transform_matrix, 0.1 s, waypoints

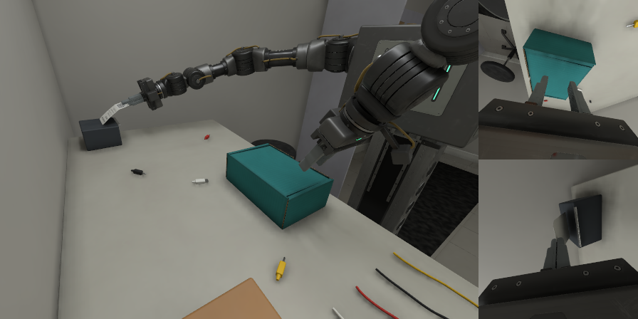R 743 -647 937, 96 2 -29, -29 -1 -96, 0. L 501 16 948, -1 -49 -87, 100 -1 0, 40. Base. Camera 873 250 1159, -53 -71 -47, -82 57 6
right matrix: 0.026 -0.291 0.956 0.743 -1.000 -0.006 0.025 -0.647 -0.001 -0.957 -0.291 0.937; gripper: 0.000
left matrix: 0.008 1.000 -0.007 0.501 0.869 -0.011 -0.495 0.016 -0.495 -0.002 -0.869 0.948; gripper: 0.040
base: 0.000 0.000 0.000

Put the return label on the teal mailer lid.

right matrix: 0.132 -0.289 0.948 0.712 -0.991 -0.038 0.126 -0.598 -0.001 -0.957 -0.292 0.980
left matrix: 0.005 1.000 -0.002 0.502 0.871 -0.006 -0.492 0.016 -0.492 0.001 -0.871 0.947
base: 0.000 0.000 -0.001
